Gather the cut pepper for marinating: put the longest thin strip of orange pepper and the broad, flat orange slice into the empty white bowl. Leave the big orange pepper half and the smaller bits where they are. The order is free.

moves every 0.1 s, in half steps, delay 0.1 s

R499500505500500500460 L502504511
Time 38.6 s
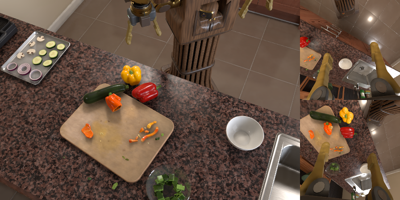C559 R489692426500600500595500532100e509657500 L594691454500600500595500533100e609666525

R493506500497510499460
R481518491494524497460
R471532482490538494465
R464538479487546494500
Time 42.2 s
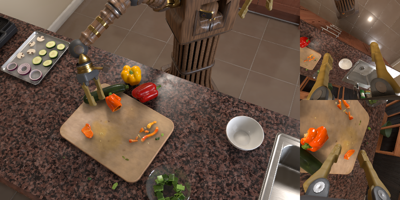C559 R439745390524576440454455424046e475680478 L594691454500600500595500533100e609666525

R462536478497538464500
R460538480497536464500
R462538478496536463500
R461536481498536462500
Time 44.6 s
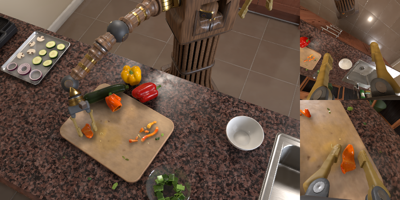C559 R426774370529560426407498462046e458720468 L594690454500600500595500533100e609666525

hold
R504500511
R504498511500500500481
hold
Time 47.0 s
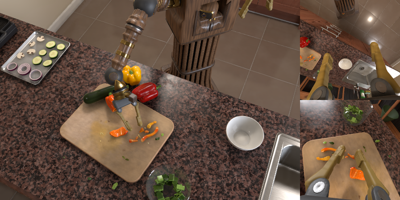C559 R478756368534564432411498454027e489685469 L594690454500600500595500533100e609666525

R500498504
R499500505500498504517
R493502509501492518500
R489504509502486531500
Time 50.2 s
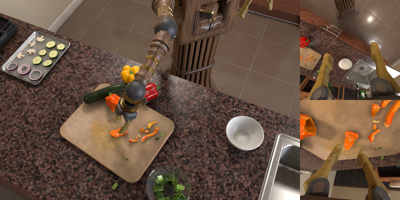C559 R461763373463591483537498407044e508705456 L594690454500600500595500533100e609666525

R502500511
hold
hold
hold
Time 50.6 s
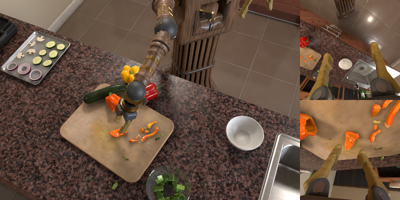C559 R461763373463591483538498407044e508705456 L594690454500600500595500533100e609666525

R501498513
hold
hold
hold
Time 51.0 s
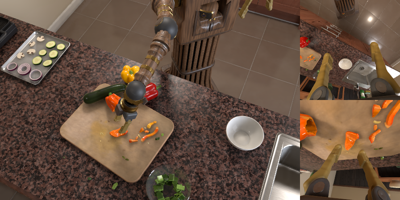C559 R461763373463591483538498407044e509704456 L594690454500600500595500533100e609666525

hold
R487514505498502501500
R475530501498504504500
R469546499
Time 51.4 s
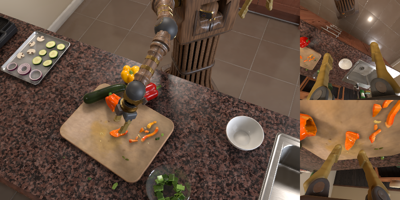C559 R459765373462591483537498407044e507706456 L594690454500600500595500533100e609666525

R474550499498504504500
R484548505498502504500
R493544509
R500534512
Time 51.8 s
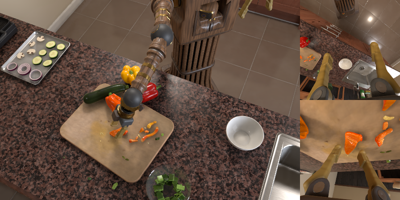C559 R456773371460590483535498406044e505712454 L594690454500600500595500533100e609666525

R501528513
hold
hold
hold
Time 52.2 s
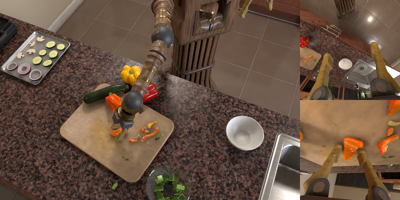C559 R455776371460590483535498406044e505714454 L594690454500600500595500533100e609666525

R501500513500500500483
hold
hold
hold
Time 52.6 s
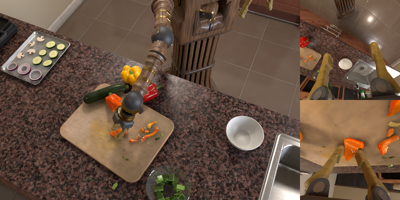C559 R455776371460590483535498406031e505714454 L594690454500600500595500533100e609666525

hold
hold
R504472511
R512446512
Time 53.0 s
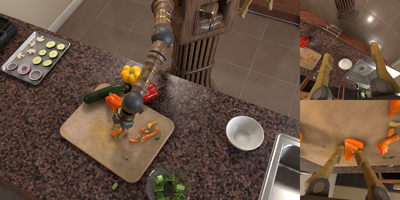C559 R455776371460590483535498406030e505714454 L594691454500600500595500533100e609666525

R537416511499494498500
R565404508500488496500e516490504
R596412506500476493500e536484506
R620432503500466493500e549482508
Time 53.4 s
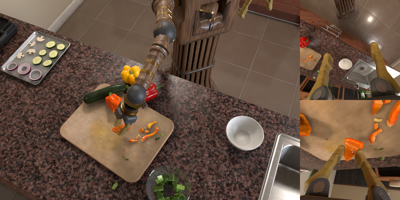C559 R463762371462591481540497408030e510706456 L594690454500600501595500533100e609666525

R635454501499458491500e555482511
R644470501499454491500
R648484499499452491500
R650494498498452492500
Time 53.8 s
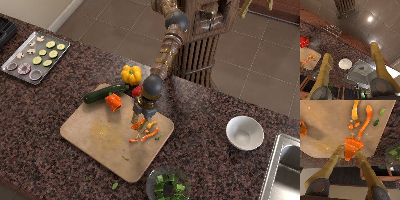C559 R485756369472592473561495421030e522698461 L594690454500600501595500533100e609666525

R650498498496452493500
R650498498494452494500
R651498499492452495500
R651496499494452497500
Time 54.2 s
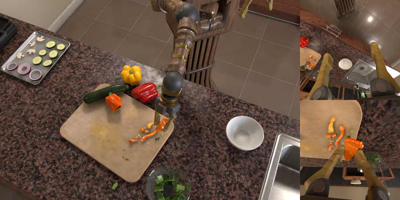C559 R512756368484592464581491442030e531694465 L594690454500600501595500533100e609666525

R648498499492452498500
R648496499490452499500
R648498499487452498500e534544491
R648498499487452498500e533550490
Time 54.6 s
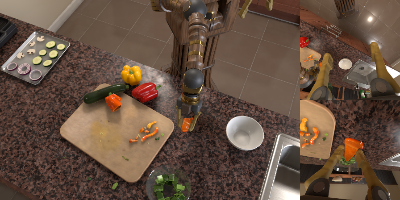C559 R533756367493590457592489462030e539693469 L594690454500600500595500533100e609666525

R648498499486452499500
R648498499485454502500
R649498500483454503500
R647498501481456504500
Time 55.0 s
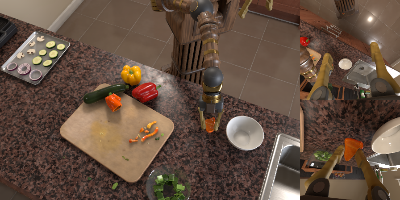C559 R557756365504586450599488488030e546696472 L594691454500600501595500533100e609666525

R640502501480458502500
R630506504480460502500
R611508507483466503500
R589508510486472504500
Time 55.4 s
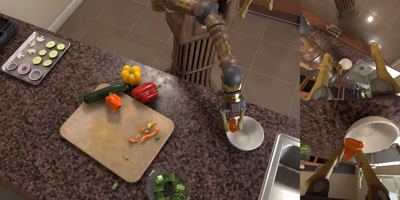C559 R579757364514581444599491511030e550701472 L594691454500600500595500533100e609666525

R555504511489482502500
hold
hold
R498498513499498498500
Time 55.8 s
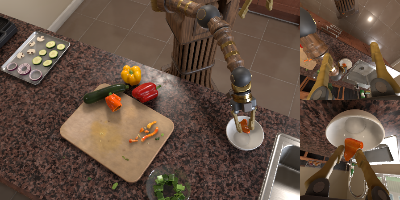C559 R586758364517579441598493519030e552704472 L594690454500600500595500533100e609666525

hold
hold
hold
R491520512
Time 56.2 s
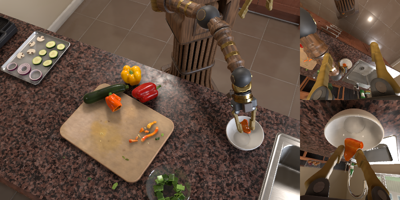C559 R587758364518579442598492519030e552705472 L594691454500600500595500533100e609666525

R490542511
R490562511
R492566510
R493562511
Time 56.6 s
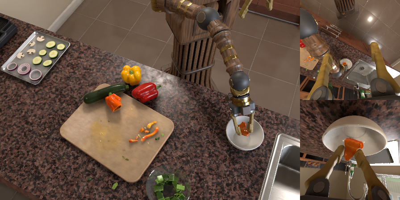C559 R586766363518579442598492519030e552708471 L594691454500600500595500533100e609666525

R493552511
R491542512
R491530512499500498512
R493518511
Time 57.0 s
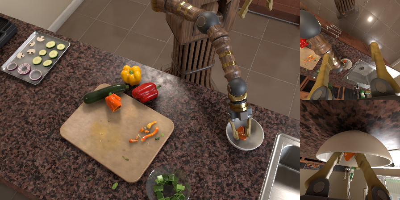C559 R586774363518579442598492519031e552711470 L594691454500600500595500533100e609666525

hold
hold
hold
hold
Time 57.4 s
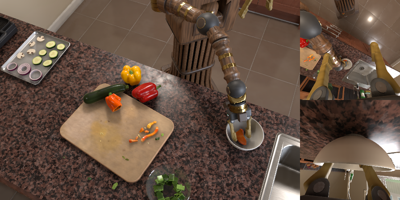C559 R586776363518579441598492519042e552712469 L594690454500600500595500533100e609666525

hold
hold
R491494512
hold
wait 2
